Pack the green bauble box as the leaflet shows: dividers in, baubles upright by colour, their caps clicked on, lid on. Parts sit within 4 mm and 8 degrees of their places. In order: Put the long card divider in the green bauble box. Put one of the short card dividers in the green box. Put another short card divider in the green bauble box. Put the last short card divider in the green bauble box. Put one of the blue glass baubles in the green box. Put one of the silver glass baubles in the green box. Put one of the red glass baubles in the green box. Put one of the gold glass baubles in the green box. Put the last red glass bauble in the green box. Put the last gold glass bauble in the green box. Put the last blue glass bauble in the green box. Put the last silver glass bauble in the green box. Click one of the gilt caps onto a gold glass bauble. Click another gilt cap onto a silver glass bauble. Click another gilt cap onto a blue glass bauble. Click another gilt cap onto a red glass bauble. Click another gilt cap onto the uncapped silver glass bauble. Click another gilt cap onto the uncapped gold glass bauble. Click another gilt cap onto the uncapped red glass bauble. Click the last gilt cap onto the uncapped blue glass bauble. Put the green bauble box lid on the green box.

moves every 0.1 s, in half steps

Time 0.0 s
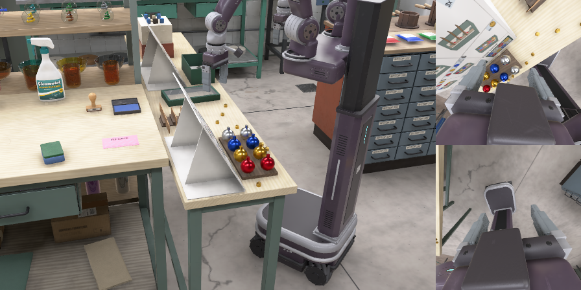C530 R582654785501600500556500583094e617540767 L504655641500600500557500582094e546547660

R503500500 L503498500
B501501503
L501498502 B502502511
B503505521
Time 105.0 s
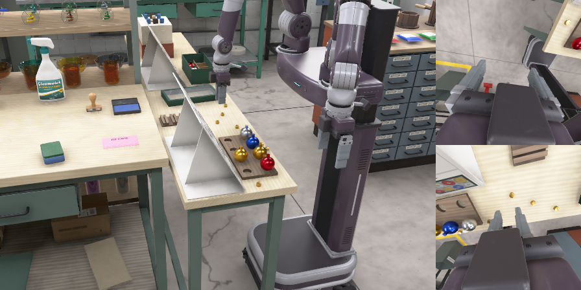C530 R511683667500600501473499596030e533560677 L584655518500600500472500596094e596546563

R529506386
R531506388
R529506389
R529506389
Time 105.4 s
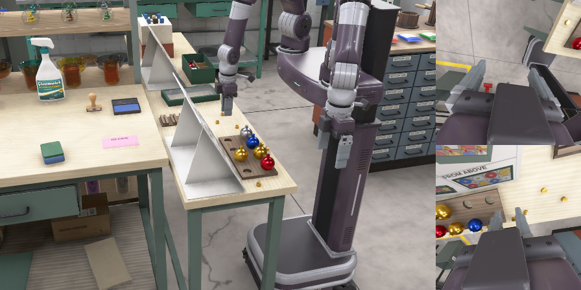C530 R516685643500600501473499596030e538563662 L584655518500600500472500596094e596546563

R528506387
R531506388
R531506388
R529506389
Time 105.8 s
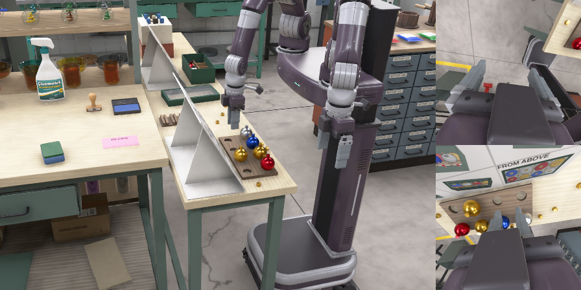C530 R522686619500600501473499596030e543568648 L584655518500600500472500596094e596546563

R528506390
R527504393
R525504408
R520502431
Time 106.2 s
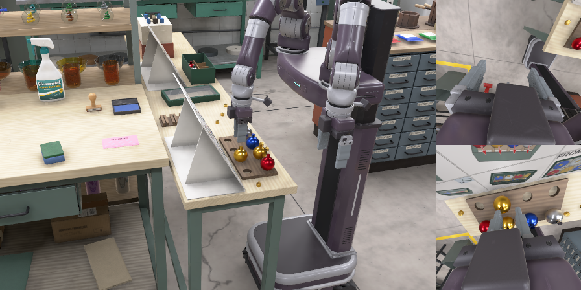C530 R526688598500600501473499596030e548576637 L584655518500600500472500596094e596546563

R512502456
R506500476
R504500492
hold
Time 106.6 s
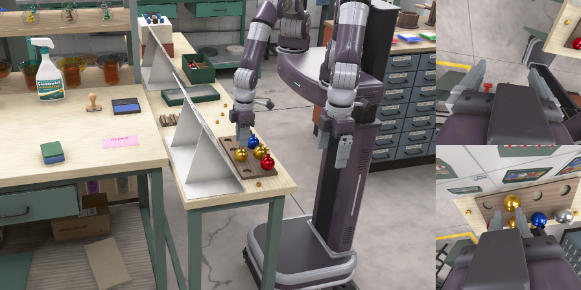C530 R528688593500600501473500596030e549579634 L584655518500600500472500596094e596546563

hold
R501498502
hold
hold
R501498504
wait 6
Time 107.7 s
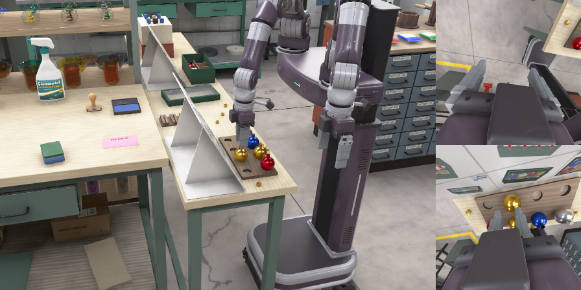C530 R528688593500600500473500596030e549579634 L584655518500600500472500596094e596546563

R499512511
R500524518
R500526516
R501522510
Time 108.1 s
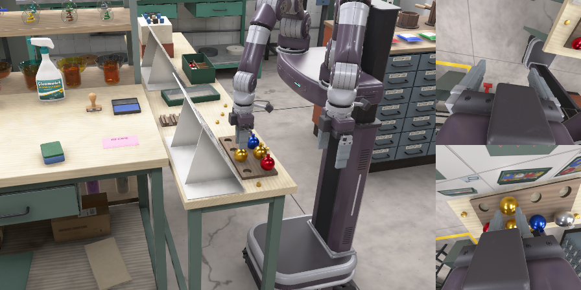C530 R527692595500600500472500596030e548581634 L584655518500600500472500596094e596546563

R501516504
R501508504
R501502502
hold
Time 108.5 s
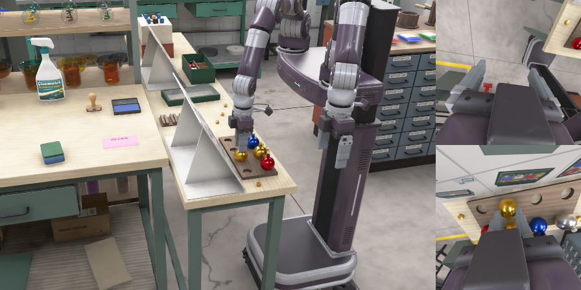C530 R527695596500600500473500596030e548583634 L584655518500600500472500596094e596546563

hold
R500498503500500500479
hold
hold
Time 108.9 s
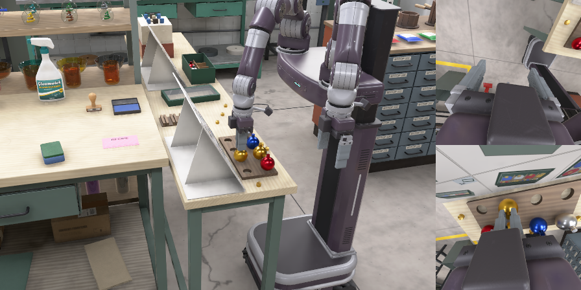C530 R527695596500600500472500596011e548583634 L584655518500600500472500596094e596546563

R503498503
hold
hold
R501498502500500500496
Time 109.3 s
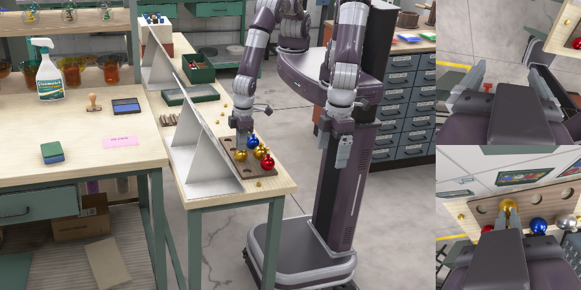C530 R527695596500600500473500596011e548583634 L584655518500600500472500596094e596546563

R501498502500500500508
hold
hold
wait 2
R501476502
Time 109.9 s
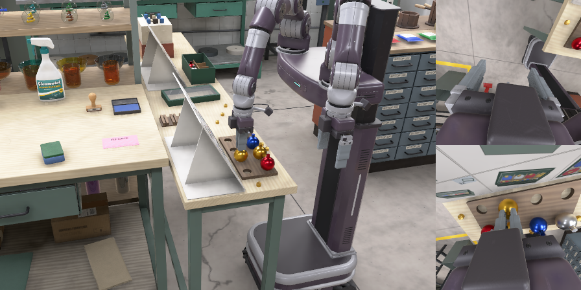C530 R527695596500600501473500596011e548583634 L584655518500600500472500596094e596546563

R501452502
R501430504
R501418504
R501426502
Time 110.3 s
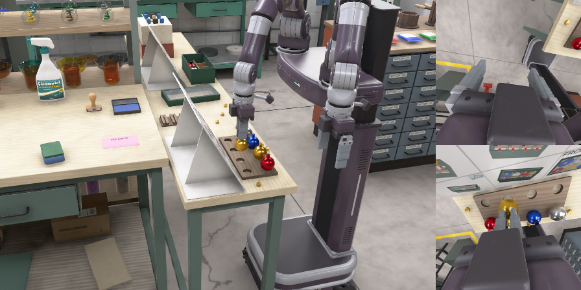C530 R527682596500600500472500596011e550573638 L584655518500600500472500596094e596546563

R501444502
R501462502
R500478503
R500490503
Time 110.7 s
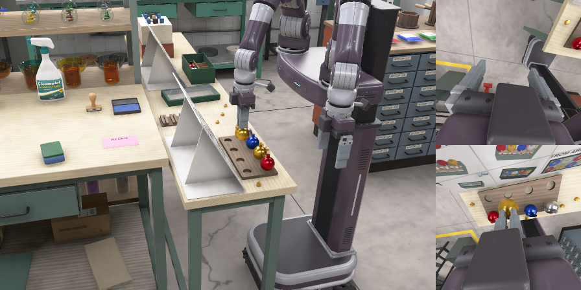C530 R527673596500600501473500596011e551568640 L584655518500600500472500596094e596546563

hold
hold
hold
B500497500
R503498503 B500486500
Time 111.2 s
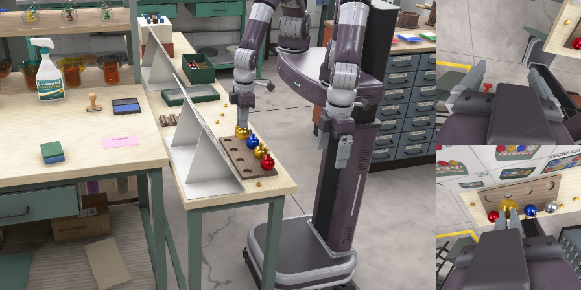C530 R527673596500600501473499596011e551567641 L584655518500600500472500596094e596546564

B501472500
B501459500
B501449500
B501442501
